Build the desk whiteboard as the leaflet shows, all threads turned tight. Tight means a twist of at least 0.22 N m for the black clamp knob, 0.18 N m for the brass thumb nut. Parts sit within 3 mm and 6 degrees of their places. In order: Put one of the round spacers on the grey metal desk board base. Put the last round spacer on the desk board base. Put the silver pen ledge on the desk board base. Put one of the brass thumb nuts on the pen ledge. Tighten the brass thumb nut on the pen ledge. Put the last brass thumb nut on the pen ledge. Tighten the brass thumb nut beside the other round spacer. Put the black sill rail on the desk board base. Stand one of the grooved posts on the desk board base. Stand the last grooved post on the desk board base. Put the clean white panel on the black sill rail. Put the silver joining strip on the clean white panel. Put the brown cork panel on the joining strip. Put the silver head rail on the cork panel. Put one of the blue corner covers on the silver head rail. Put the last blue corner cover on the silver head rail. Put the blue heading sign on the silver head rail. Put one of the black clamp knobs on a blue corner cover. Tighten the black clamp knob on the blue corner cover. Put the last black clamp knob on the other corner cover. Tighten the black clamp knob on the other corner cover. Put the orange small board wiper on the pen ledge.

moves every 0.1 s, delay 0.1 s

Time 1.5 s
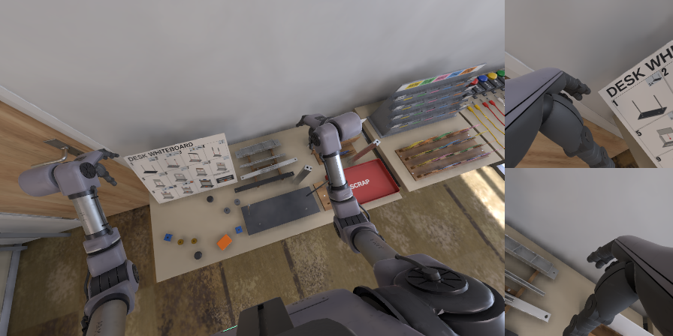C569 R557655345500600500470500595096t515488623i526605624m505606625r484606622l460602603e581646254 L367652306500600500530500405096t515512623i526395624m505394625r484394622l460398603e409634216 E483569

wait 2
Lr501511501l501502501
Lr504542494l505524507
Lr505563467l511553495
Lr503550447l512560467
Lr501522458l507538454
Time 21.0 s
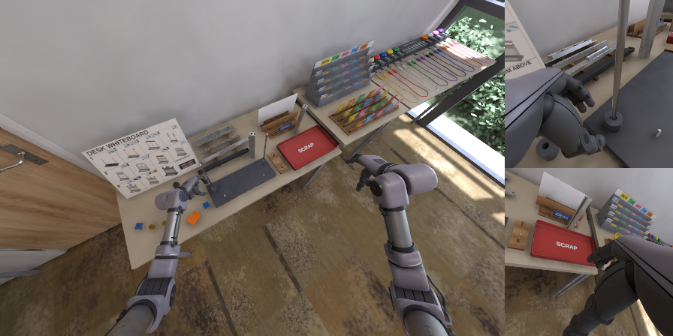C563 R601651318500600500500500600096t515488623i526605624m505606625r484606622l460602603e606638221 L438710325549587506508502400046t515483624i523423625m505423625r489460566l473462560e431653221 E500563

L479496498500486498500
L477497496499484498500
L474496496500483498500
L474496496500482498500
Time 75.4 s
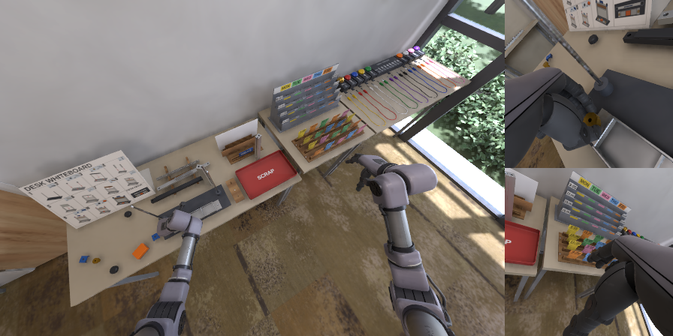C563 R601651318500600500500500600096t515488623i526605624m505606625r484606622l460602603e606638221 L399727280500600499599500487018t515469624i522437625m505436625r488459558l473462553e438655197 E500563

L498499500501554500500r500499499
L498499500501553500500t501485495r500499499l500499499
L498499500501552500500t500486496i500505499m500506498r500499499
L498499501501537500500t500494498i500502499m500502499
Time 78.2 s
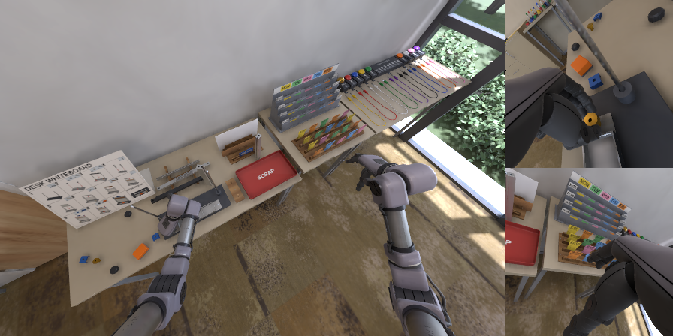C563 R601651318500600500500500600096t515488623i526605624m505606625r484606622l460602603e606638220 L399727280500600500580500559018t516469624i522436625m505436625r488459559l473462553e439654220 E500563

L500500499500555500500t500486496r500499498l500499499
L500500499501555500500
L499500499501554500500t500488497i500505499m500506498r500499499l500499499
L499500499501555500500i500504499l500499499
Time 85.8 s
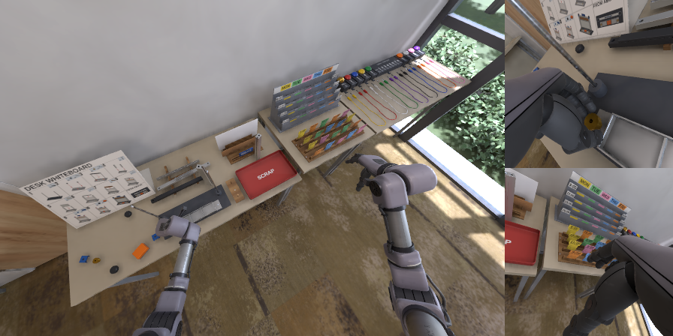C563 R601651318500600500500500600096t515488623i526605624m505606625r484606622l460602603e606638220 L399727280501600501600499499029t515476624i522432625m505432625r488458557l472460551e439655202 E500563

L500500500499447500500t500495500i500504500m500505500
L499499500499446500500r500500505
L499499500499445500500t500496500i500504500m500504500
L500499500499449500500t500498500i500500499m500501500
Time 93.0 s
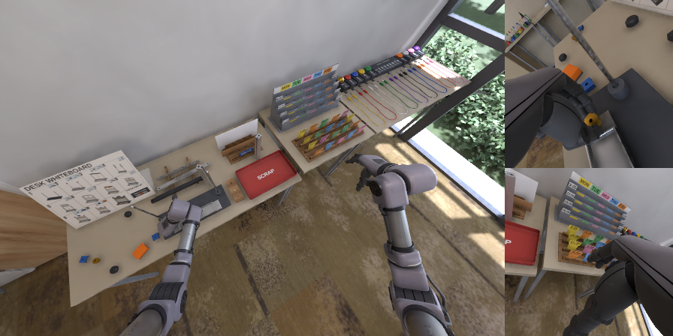C563 R601651318500600500500500600096t515488623i526605624m505606625r484606622l460602603e606638220 L399727280501600500591500542017t516469624i522437625m505436625r489460560l473463554e440655214 E500563

L499500499501555500500t500483495i499508498m500508497
L499500499501555500500
L499500499501555500500t500485496i500506498m500506498r500499499l500499499
L499500500501555500500t500487496i500505498m500505498
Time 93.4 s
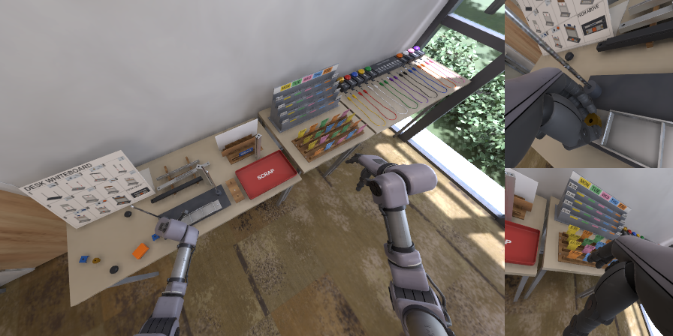C563 R601651318500600500500500600096t515488623i526605624m505606625r484606622l460602603e606638221 L399727280501600499593499463018t515469624i522437625m505437625r488459557l473462552e436655194 E500563

L499500500501554500500t500488497i500504499m500504499r500499499l500499499
L498499500501541500500t500494498i500502499m500502499
L498499500501519500500t500499500i500500501m500501500r500501501l500501501
L498500501501494500500t499500500m500499500r500501501l500501501
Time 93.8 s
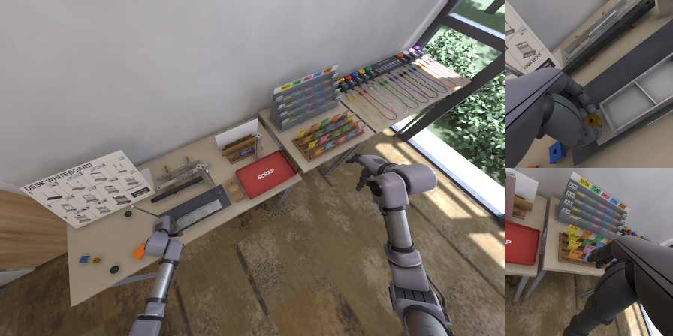C563 R601651318500600500500500600096t515488623i526605624m505606625r484606622l460602603e606638221 L400727279500600499544499410018t516470624i522437625m505436625r488458556l472461551e425651183 E500563

L499500501501469500500t499500500i500499500
L500500501500453500500t499500500m500498500
L500500501500447500500i500499499m500498500
L500499502500447501500t501504500i500495500m500495500
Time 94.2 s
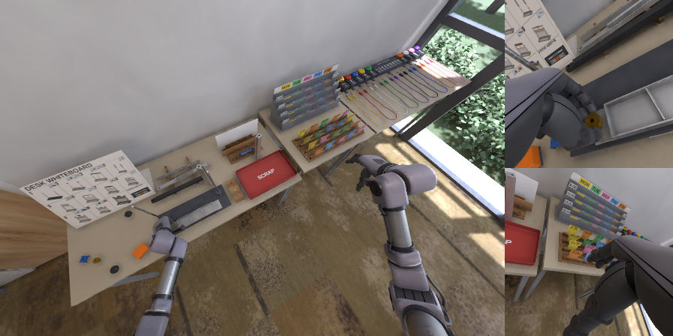C563 R601651318500600500500500600096t515488623i526605624m505606625r484606622l460602603e606638221 L399727279500600500574499433022t515472625i522435625m505435625r488459557l473461552e431653187 E500563

L499499501500445501500t501505499m500496500r500501504l500501503
L500500501500446500500r500501505l500501505
L500500501499447500500t500501500r500501506l500501505
L500500500499446500500t500495500i500503500m500503500r500500506l500500505
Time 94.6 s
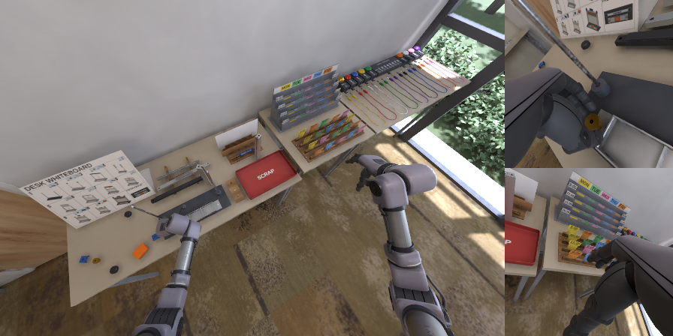C563 R601651318500600500500500600096t515488623i526605624m505606625r484606622l460602603e606638220 L399727280500600501600500508031t515477624i522431625m505431625r489459560l473462555e440655204 E500563

L500500501499446500500t500495500i500505500m500504500l500500503
L500500500499445499500t500495500i500505500m500504500
L500499500499446499500t500496500i500504500m500504500r500500501
L499499500499456499500t500499500i500501500m500501500
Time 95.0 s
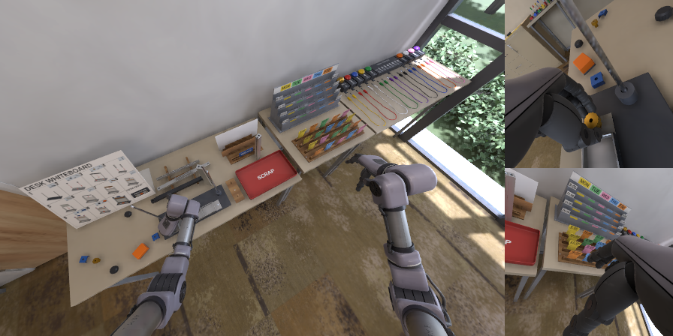C563 R601651318500600500500500600096t515488623i526605624m505606625r484606622l460602603e606638220 L399727280499600501563499578023t515472624i522434625m505434625r489460566l473463560e437652225 E500563

L500499500499477499500t500493498i500504499m500503499r500500498l500500498
Lt501486496i499507498m500507497r500500497
Lt501483494i499509497m500509496l500500497
Lt501486496i499507498m500507497r500500497
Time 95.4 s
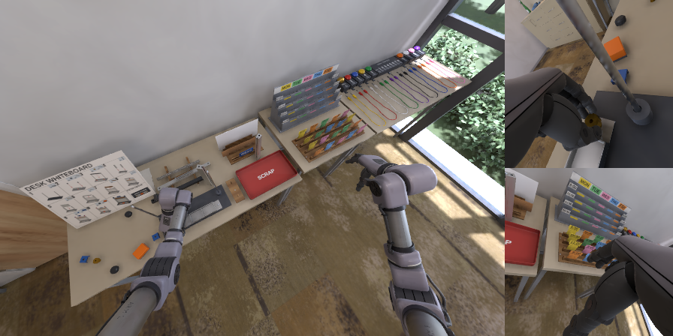C563 R601651318500600500500500600096t515488623i526605624m505606625r484606622l460602603e606638220 L399727280499600500527500596019t515470624i522436625m505435625r489460564l473463558e433649234 E500563

L501501500500510499500t501485495i499508497m500508497r500500497l500500498
L501501500500532499500t501484495i499510497m500510497l500500498
L501501499500549500500t501486496i499509498m500509497r500500497l500500498
L501501499500554500500t501484495i499509497m500510496l500500498
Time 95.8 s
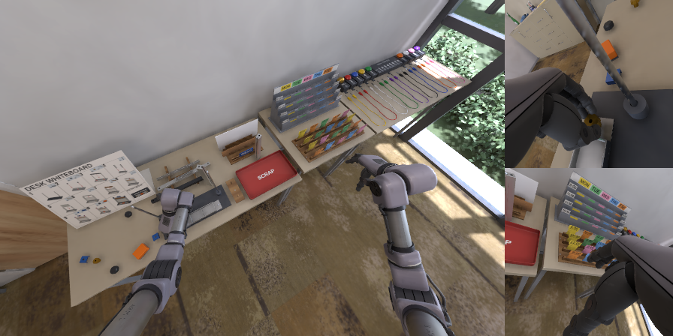C563 R601651318500600500500500600096t515488623i526605624m505606625r484606622l460602603e606638220 L399727280500600500547500588017t516468623i522437625m505436625r489460561l473463555e435650230 E500563

L501501499500555500500t501484495m500509496r500499497l500499498
L501501499500555500500t500486496i499507498m500507497l500499498
L501501499500554501500t500487496i500506498r500499498l500499498
L500501499501555501500t500488497m500506498r500499498
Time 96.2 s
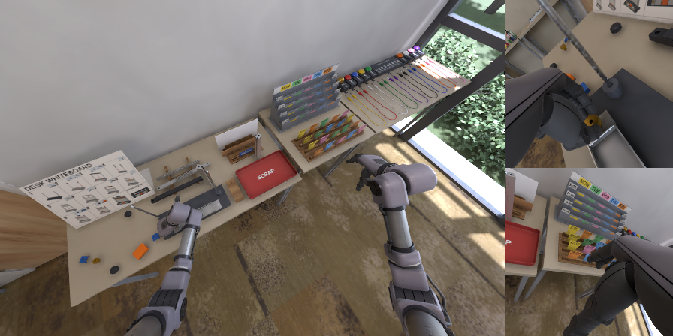C563 R601651318500600500500500600096t515488623i526605624m505606625r484606622l460602603e606638220 L399727280501600500596499527017t516469624i522438625m505436625r488459558l473462553e440655210 E500563

L500501499501555500500i500506499l500499499
L499501499500554500500t500488497i500505499r500499499
L499501499500553500500l500499499
L499500499501553500500t500489497i500504499m500505499l500499499
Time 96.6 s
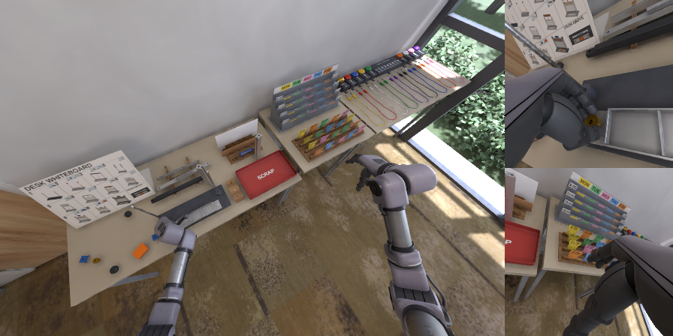C563 R601651318500600500500500600096t515488623i526605624m505606625r484606622l460602603e606638220 L400727280500600499585499448018t516470624i522438625m505437625r488458556l472461551e434654190 E500563

L498500499501545500500t500493498i500502499m500503499
L498500500501523500500t500499500i500501500m500501500l500500501
L498500500501499500500t499500500i500499500m500499500l500501501
L499501500500474500500t499500500
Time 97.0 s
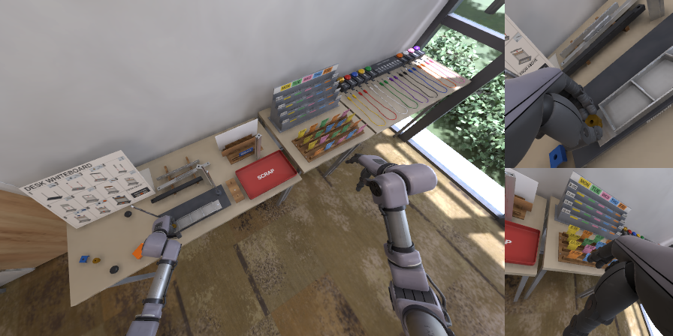C563 R601651318500600500500500600096t515488623i526605624m505606625r484606622l460602603e606638220 L400727280500600500541500409019t517471624i522438625m505437625r488457556l472460551e424651183 E500563

L499501500500455500500t499500500i500499500m500498500
L500500501501448500500t499501500i500499500
L500500501500447500500t500504500i500496500m500496500
L499500501500447501500t500505500i501494500m500496500r500502504l500501503
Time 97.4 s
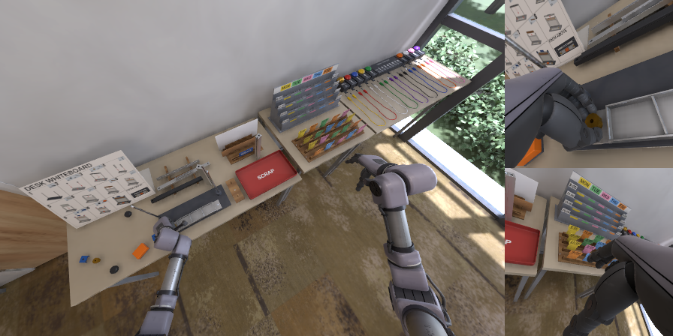C563 R601651318500600500500500600096t515488623i526605624m505606625r484606622l460602603e606638220 L399727280501600500584500445023t515473625i522436625m505435625r488457556l472461552e434654189 E500563

L499499501500446501500t500503500m500496500r500501505l500501505
L500499501499445500500i500498500r500501505
L500500501499445500500t500495500i500504500m500503500r500501507l500501505
L500500501499445500500t500493500i499505500m500505500
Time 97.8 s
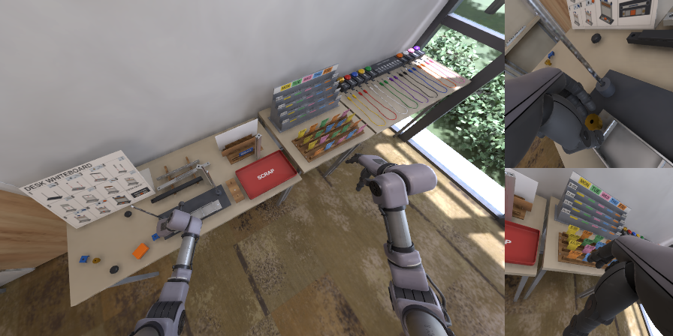C563 R601651318500600500500500600096t515488623i526605624m505606625r484606622l460602603e606638220 L399727280500600501597500522031t515477625i523430625m505431625r488459560l473462556e440655208 E500563

L500500500499445500500i499505500m500505500r500501504
L500499500499445500500i500502500m500501500
L499499500499452499500t500492498i500504499m500504499r500500499l500500499
L500499500499474499500t501484495i499508498m500507497r500500497l500500498
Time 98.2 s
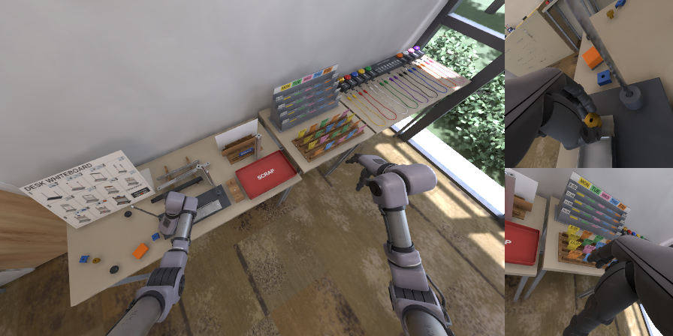C563 R601651318500600500500500600096t515488623i526605624m505606625r484606622l460602603e606638220 L399727280499600501549500587022t515471625i522435626m505435626r489460566l473463559e436651229 E500563

L500499500499499499500t502484494i499509497m500509496l500500497
L501500499500526499500t502487496i499507498m500508497r500500497
L500500499500545500500t502489497m500507498r500500497l500500498
L500500500500551500500t501488497l500500498
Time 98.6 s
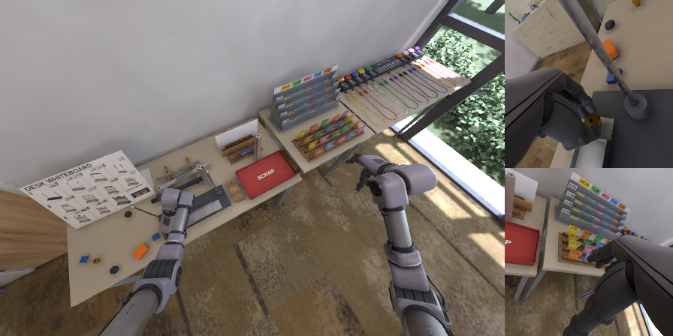C563 R601651318500600500500500600096t515488623i526605624m505606625r484606622l460602603e606638220 L399727280500600500545500589018t515469624i522436625m505436625r489460563l473463556e435650230 E500563

L500500500500553500500t501486496i499507498r500500497l500500498
L500500500500554500500t500487496l500499498
L500500500500556500500t500488497i500506499r500499497l500499498
L500500500501555500500t500489497m500505498l500499498
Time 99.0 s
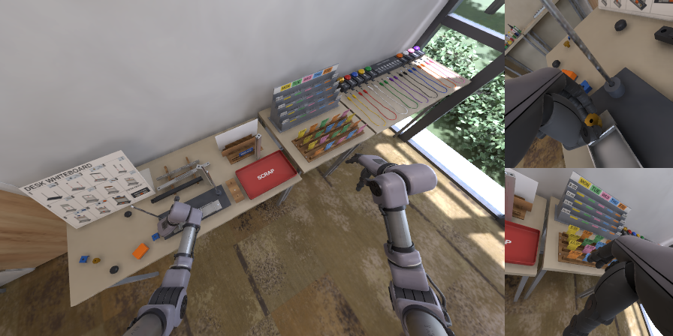C563 R601651318500600500500500600096t515488623i526605624m505606625r484606622l460602603e606638221 L399727280501600499595500531018t515469624i522437625m505436625r489460559l473462554e440655211 E500563

L499500500501554500500t501490497i500505499r500499498l500499498
L499500500501555500500t501491498i500504499m500504499r500499499
L499500500501555500500t500492498i500503499m500503499r500499499l500499499
L499499500501553500500i500502499m500502499r500499499
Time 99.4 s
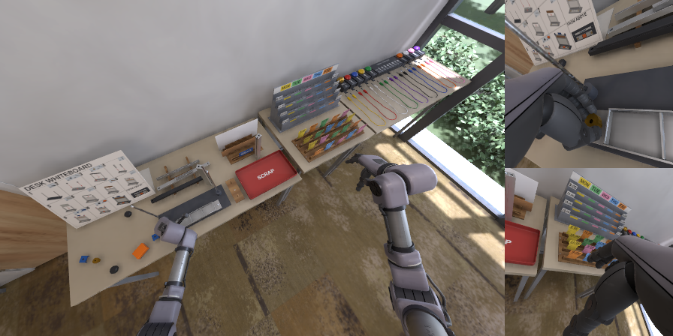C563 R601651318500600500500500600096t515488623i526605624m505606625r484606622l460602603e606638221 L399727280500600499587499451018t515470624i522437625m505437625r488459557l473461552e435654191 E500563

L499499500501547499500t500494498r500499500
L499499500501528499500t500498500i500501500m500501500r500500501
L499499501501504500500t500501500i500500501m500500501r500501501
L500500501501478500500m500499500r500501500
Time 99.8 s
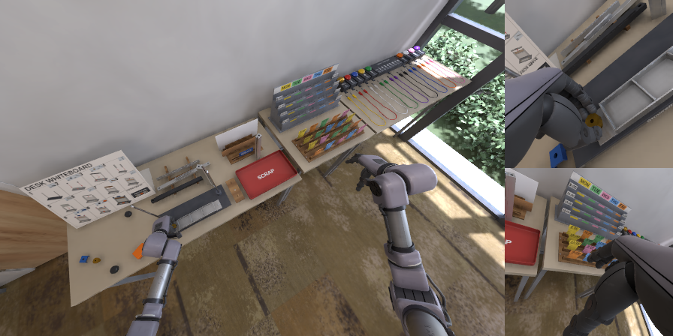C563 R601651318500600500500500600096t515488623i526605624m505606625r484606622l460602603e606638221 L399727279500600499541499409020t516471624i522436625m505437625r488458556l472460551e424651183 E500563

L499500501501458499500t499500500i500499500
L500500501500450500500t500501499i500499499m500498499
L500500501500446500500t500503500i500496499m500496500
L500500502500446500500t501505499i501494499m500495500r500501503l500501503
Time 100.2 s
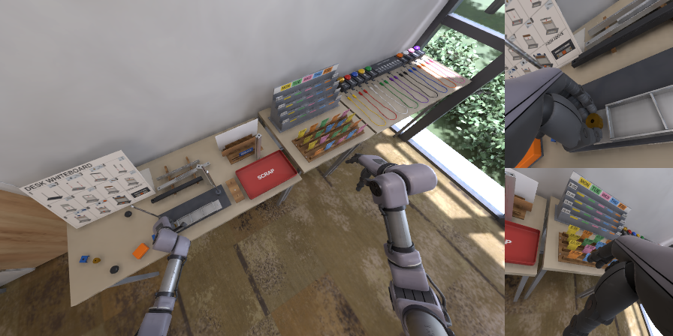C563 R601651318500600500500500600096t515488623i526605624m505606625r484606622l460602603e606638221 L399727279500600500581500441023t515473625i522435626m505435625r488459557l472460551e433654188 E500563

L500500501500447501500t500503500i500495500r500501505l500501504
L500500500499446501500i500498500r500501506l500501505
L500500500499446500500t499498500i500501500m500502500r500500507l500501506
L500499501499445499500t500495500i500504500m500505500r500500505
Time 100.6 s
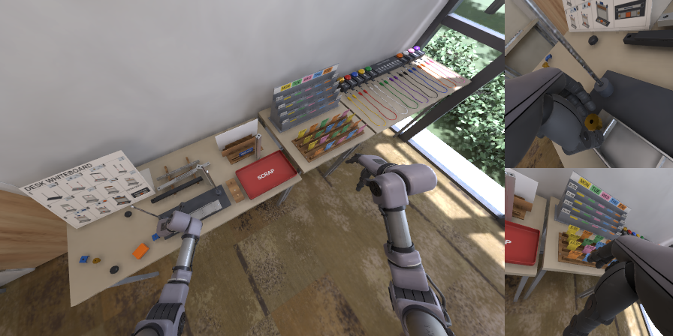C563 R601651318500600500500500600096t515488623i526605624m505606625r484606622l460602603e606638220 L399727280500600501598500518032t515477624i523430625m505431625r489460561l473462555e440655207 E500563

L499499501499445500500i500504500
L499500500499446500500t500496500i500504500m500504500
L500500500499449499500t500497500i500504500
L500499500499468499500t500499500i500501500
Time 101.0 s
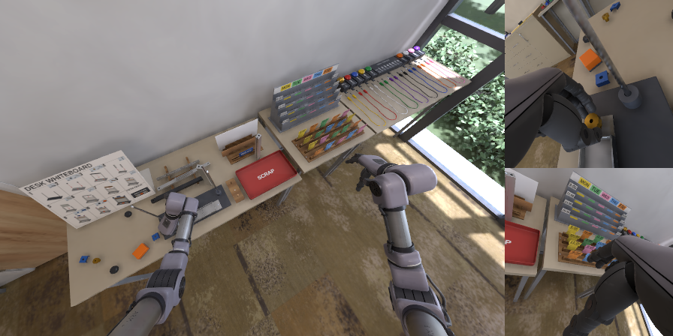C563 R601651318500600500500500600096t515488623i526605624m505606625r484606622l460602603e606638220 L399727280499600501553500585023t515472624i522434625m505435625r489460566l473462559e436651228 E500563

L500499500499489499500t501492498i500503499m500504498r500500498l500500498
Lt501485495i500506498m500508496r500500497
Ll500500497
L501500500500504500500t501489497m500507498r500500497
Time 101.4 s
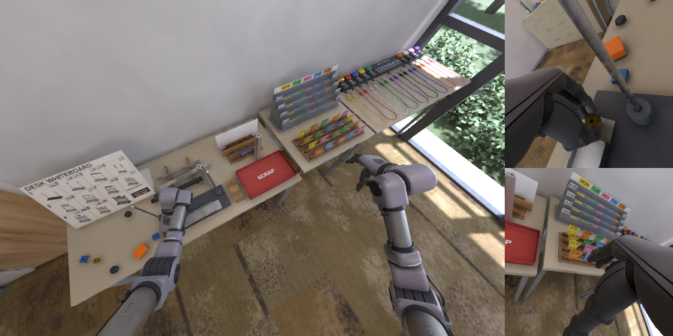C563 R601651318500600500500500600096t515488623i526605624m505606625r484606622l460602603e606638220 L399727280499600500527500596019t515470624i522436625m505436625r489460564l473462558e433649234 E500563

L500500500500523500500i500506499r500500497l500500498
L500501500500543499500l500500498
L501501500500551500500t500489497m500508497r500500497l500500498
L500501500500554500500t500487496i499507498m500508497l500500498
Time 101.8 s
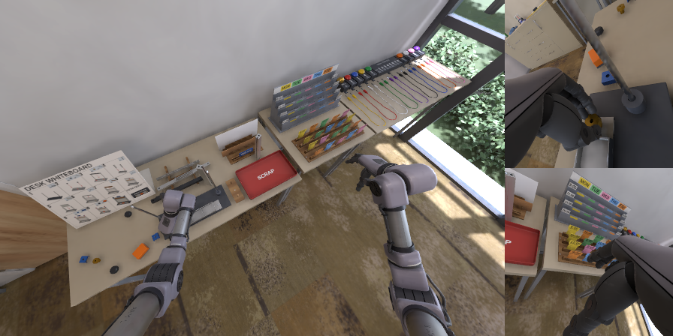C563 R601651318500600500500500600096t515488623i526605624m505606625r484606622l460602603e606638220 L399727280500600500557500582018t516469623i522437625m505436625r489460561l473462555e436651228 E500563

L500501500500555500500t500485496m500509497r500499497l500499498
L500501499501555501500l500499498
L500501499501554500500t501486496m500508497r500499498l500499498
L499501499500554500500t501487496i500504498m500507497r500499498
